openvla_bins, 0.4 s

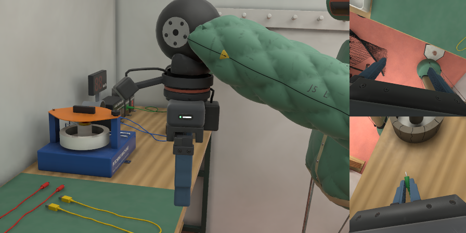R 25 -32 2091, 17 96 -21, -92 8 -39, 11. L 12 89 583, -3 96 26, 4 -26 96, 110. Base. Camera 572, 3 -96 -26

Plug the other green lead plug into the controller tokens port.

99 133 119 124 207 150 0 128 128 128 128 128 128 255 128 128 128
